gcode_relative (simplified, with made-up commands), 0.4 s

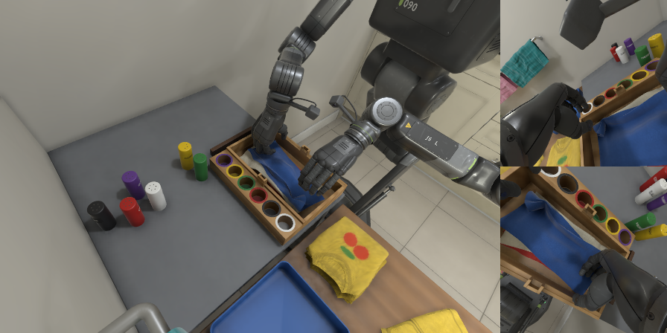R 383 -54 46, -48 -8 -88, 86 15 -48, 40, tips 13 14 124, 21 65 124, 4 72 124, -12 69 122, -28 71 109. L 422 126 108, 38 3 -92, -91 -16 -38, 24, tips 15 -27 124, 21 -66 125, 4 -66 125, -13 -67 122, -27 -69 109. Base. Camera 764 342 608, -37 -50 -78, -86 51 8

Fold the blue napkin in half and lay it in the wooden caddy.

T1 G91 G1 X-1.3 Y-0.7 Z-0.1 A0.0 B0.0 C0.0 S35.4
T1 M100 (thumb) -0.5 -19.4 6.4
T1 M100 (index) 0.0 13.6 3.0
T1 M100 (middle) 0.0 4.2 2.2
T1 M100 (ring) 0.0 5.2 0.0
T1 M100 (little) -0.1 5.3 -0.2
T2 G91 G1 X-0.7 Y-0.3 Z0.5 A-0.1 B0.3 C0.0 S23.5
M100 (base) -0.3 0.0 0.0
